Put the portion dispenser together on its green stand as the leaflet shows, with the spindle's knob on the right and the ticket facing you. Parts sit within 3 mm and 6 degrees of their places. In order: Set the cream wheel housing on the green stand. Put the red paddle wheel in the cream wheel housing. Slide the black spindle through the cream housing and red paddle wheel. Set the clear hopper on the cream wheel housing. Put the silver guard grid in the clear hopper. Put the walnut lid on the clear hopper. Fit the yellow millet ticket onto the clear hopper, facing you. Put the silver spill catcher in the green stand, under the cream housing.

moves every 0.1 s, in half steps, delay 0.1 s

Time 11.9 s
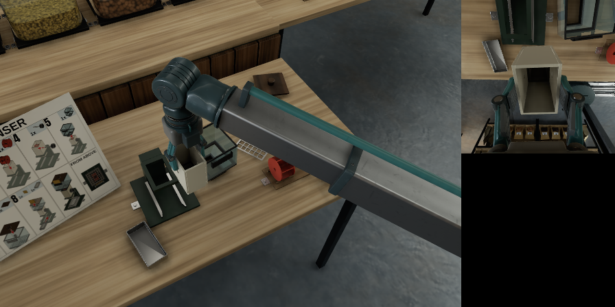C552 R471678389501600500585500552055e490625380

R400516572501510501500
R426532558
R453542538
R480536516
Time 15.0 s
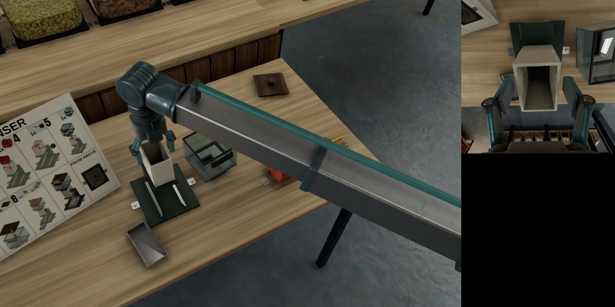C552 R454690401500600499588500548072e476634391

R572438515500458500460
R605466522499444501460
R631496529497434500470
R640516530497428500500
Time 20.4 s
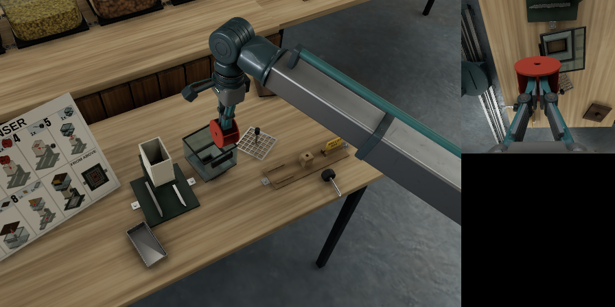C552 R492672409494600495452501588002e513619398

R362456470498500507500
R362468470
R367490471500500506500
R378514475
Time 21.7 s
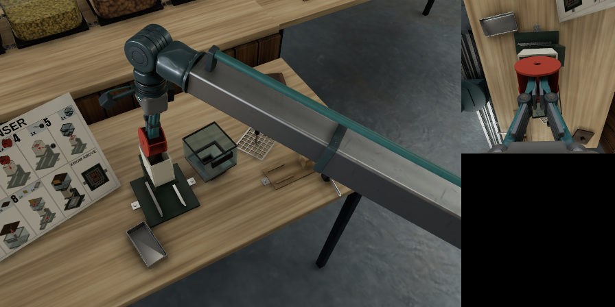C552 R455672402489599495452499588002e483621393

R501512501
R501510501
R504506502
R506504503
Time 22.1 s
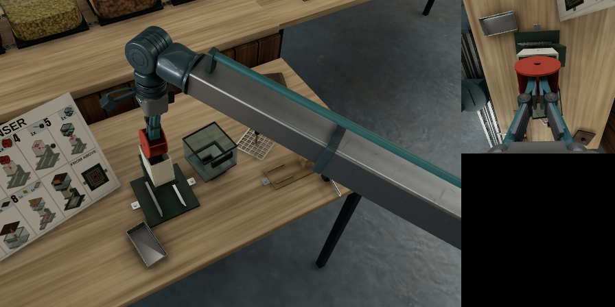C552 R455674402489599494452500588002e483622394

R503506500501500499500
R499510499503500494500
hold
hold
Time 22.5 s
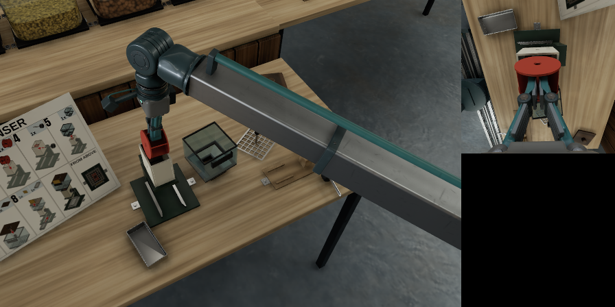C552 R455676402491599495452500588002e482623393

R500502500
hold
hold
R497504500502500496500
R494510497504500493500
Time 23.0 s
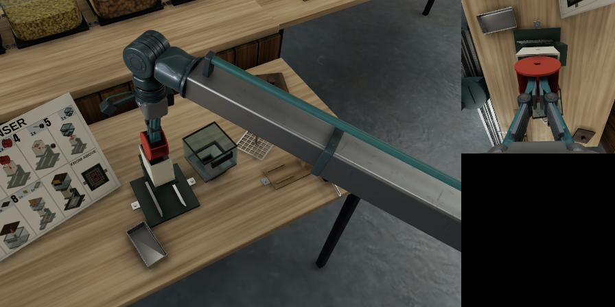C552 R455676402492600495452500588002e482624393

R492514497506500489500
R493520496508500488500
R494532497
R497546497504500493500
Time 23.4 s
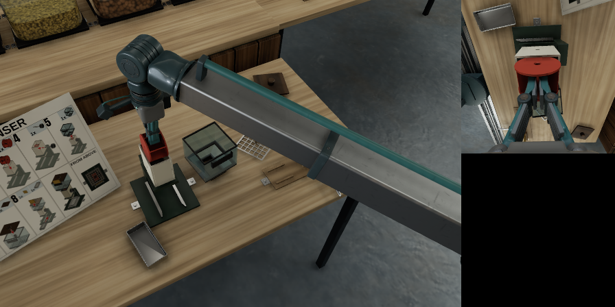C552 R454678401498600499452500588002e477626391

R499562499
R499570499
R499566499
R499556499
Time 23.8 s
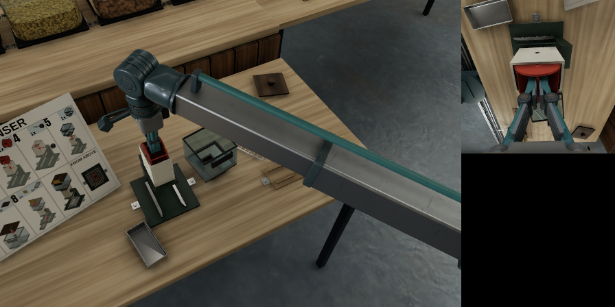C552 R454688401500600500452500588002e476636390

R500540500
R500526500
hold
R500506500
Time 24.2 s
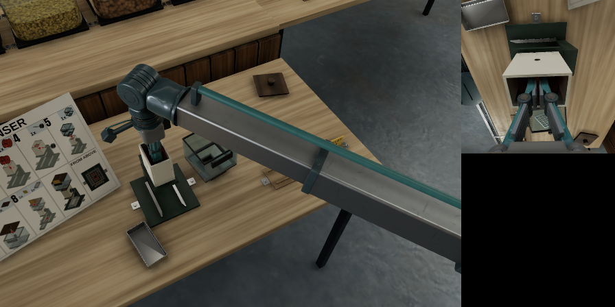C552 R454695401500600500452500588002e476641390

hold
hold
R500502500500500500510
R500502500500500500508
hold
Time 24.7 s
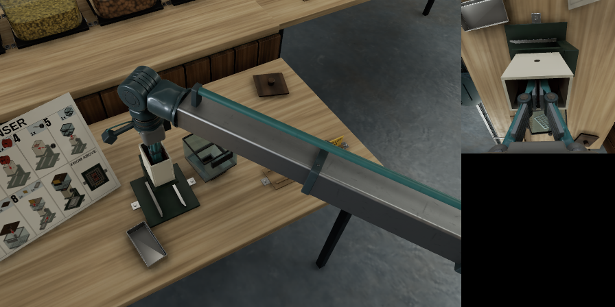C552 R454696401500600500452500588009e476641390

hold
hold
hold
hold
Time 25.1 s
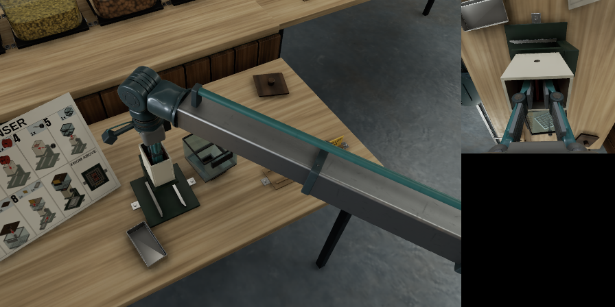C552 R454696401500600500452500588014e476641390

R500474500
R503450500
R513430502500496500500
R530432502500490500500
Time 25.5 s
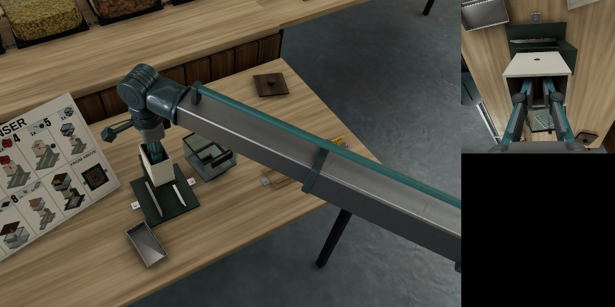C552 R454691401500600500452500588014e477635390

R565454508503480497500
R600480511506472497540
R628502514507464496500
R641514516507460496500
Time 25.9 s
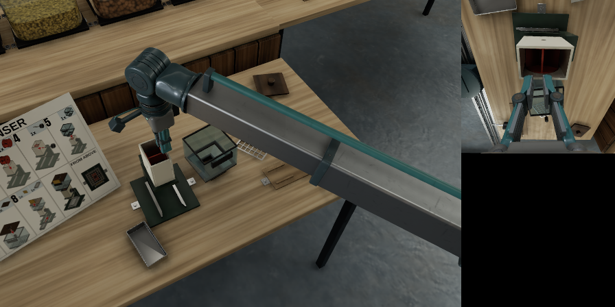C552 R465684402501600502443499582014e489631390

R644522516507458496500
R642528515507456496500
R641532516507456496500
R642532518509454495500
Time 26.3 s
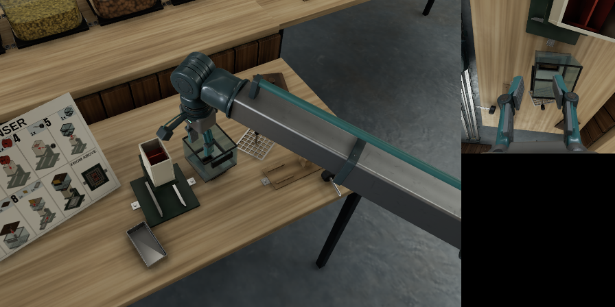C552 R488688405501600506425497566054e512635389

R641534516509454495500
R641536516510454496500
R640538515510454496500
R641540516509454495500
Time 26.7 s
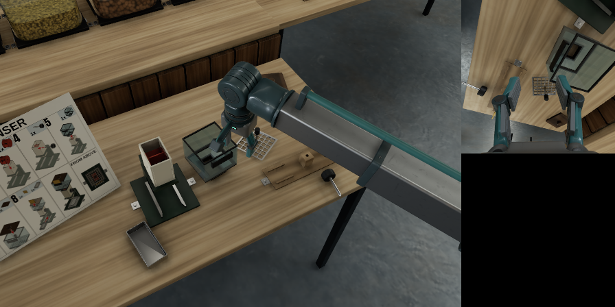C552 R511693408501599512410496544054e534641387

R640540515509454495500
R640540515507454496500
R640542515507454496500
R640544515507456496500
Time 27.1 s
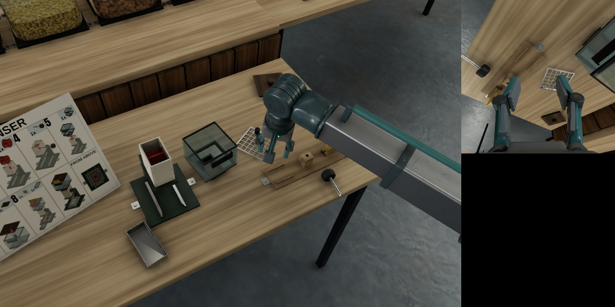C552 R534700410500599516402497519054e557647386

R638548516509458495500
R635550513509458497500
R634554515509462497500
R628558514507466496500
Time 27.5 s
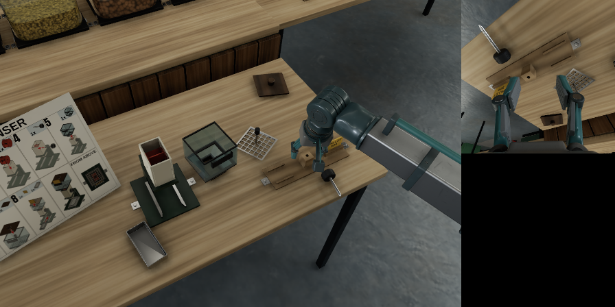C552 R557708413497598520400498494054e580654384

R603562511506478497500
R572564507503488497500
R539546504
R518526502
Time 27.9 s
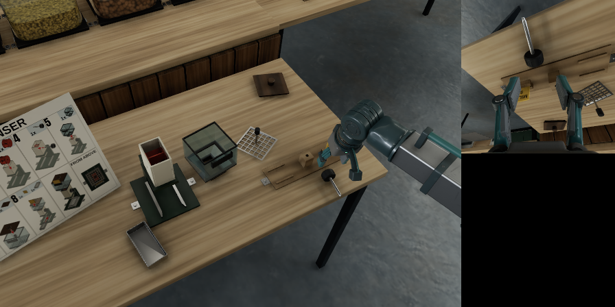C552 R573718414496597523402500482054e593663383

R506508500500500500500
hold
hold
R500500500
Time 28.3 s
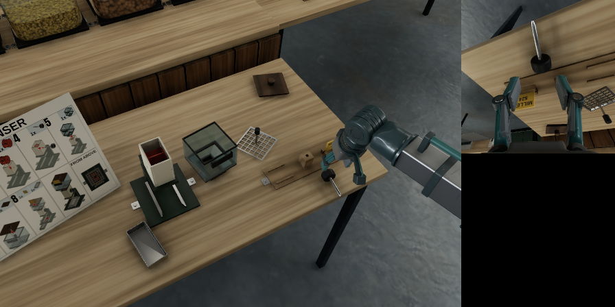C552 R575720415496597523402500481054e594664383

R499502501497498500500
R497508503493494498500
R496514504486490497500
R494520505482488495500
R494522505478486494500
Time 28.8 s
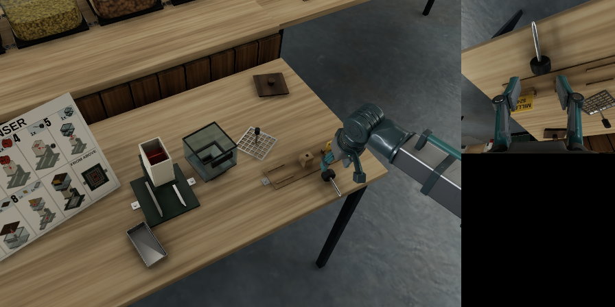C552 R574722415496599516403500477054e593665387

R494524505478486494500
R494524505478486494500
R494528505482488495500
R494534503486490497500
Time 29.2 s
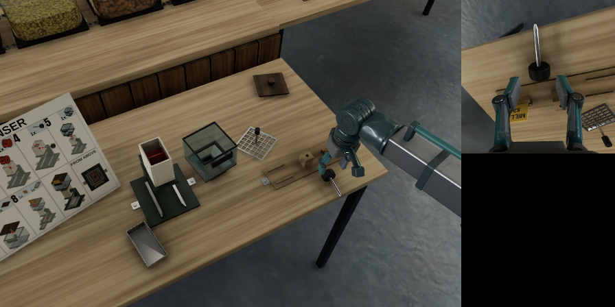C552 R573726416499600504405500470054e590668395

R496542501
R499542501
R500534500
R500522500
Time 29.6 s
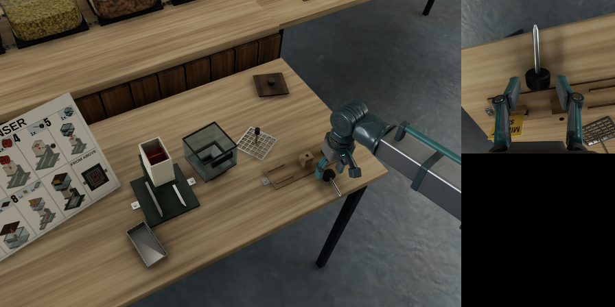C552 R573732416500600501406500467054e589673397

hold
hold
R500502500
R500500500499500499460
R500500500499500499460
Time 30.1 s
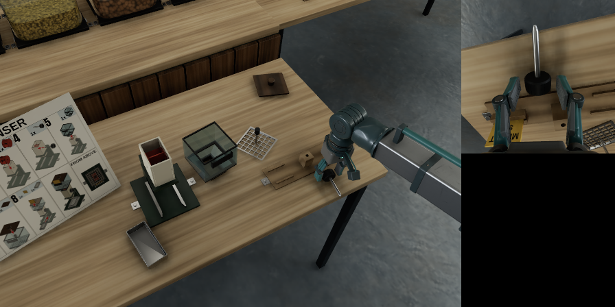C552 R573734416500600501406500467054e589674397

R500500500500500500460
R500500500500500500460
R500500500500500500460
hold
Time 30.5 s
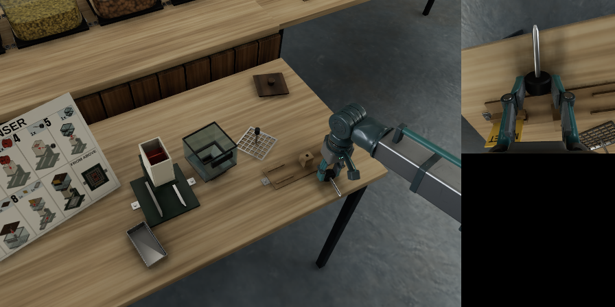C552 R573734416500600500406500467037e588674397

hold
hold
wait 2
R500478500
R497454500500502500500
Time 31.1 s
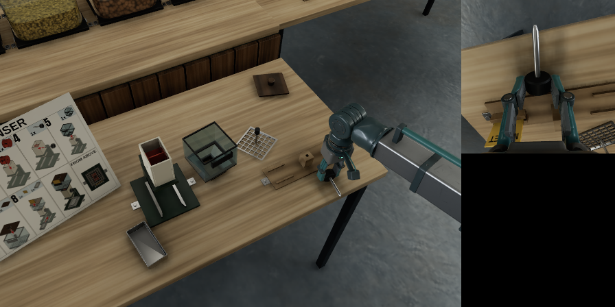C552 R573734416500600500406500467036e588674397

R486430502500510500500
R469420502500520500500
R445418505500532500500
R422420507500540500500
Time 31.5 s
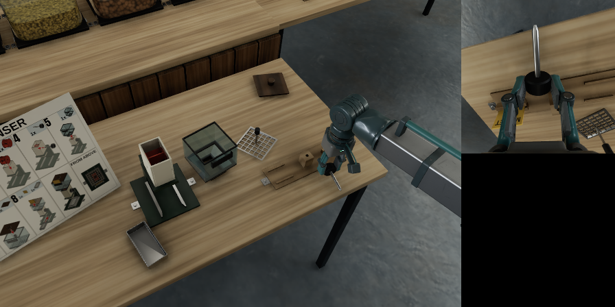C552 R570723416500600500404500474036e585664397

R409426508500544500500
R402432509500546500500
R401438508499548501500
R401442508499548501500
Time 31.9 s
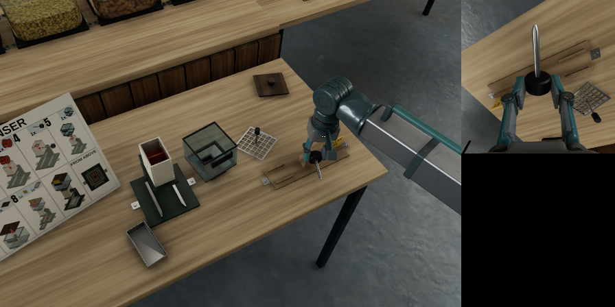C552 R555711418500600500400500498036e570654400

R401446505499548501500
R401450505500548500500
R401454505500550500500
R399456506500550500500
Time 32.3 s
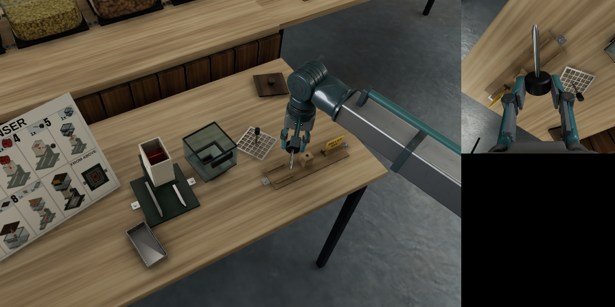C552 R539702419500600500403500525036e555646402

R398460505500548500500
R397462504500548500500
R392468502500548500500
R390470502500548500500
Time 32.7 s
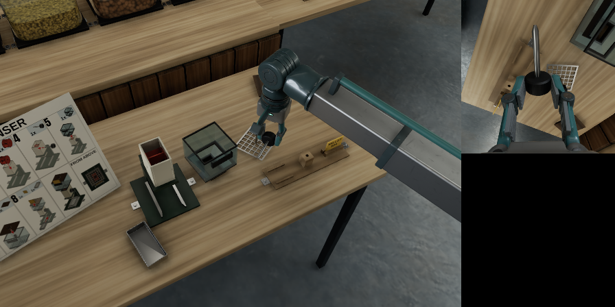C552 R522695419500600500414500551036e539641404

R388476500500548500500
R385484497500548500500
R384496496500548503500
R380510492500548503500
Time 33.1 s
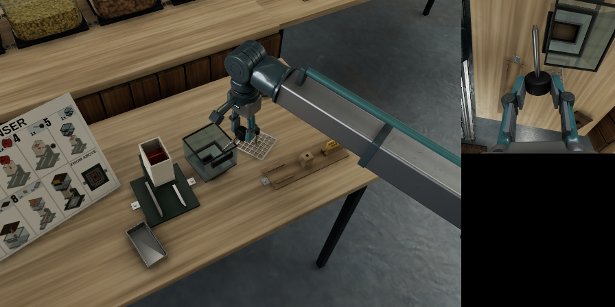C552 R504692420501600500431501572036e521638405

R387534488501542501500
R395550481500534500500
R416552477500522500500
R434542477
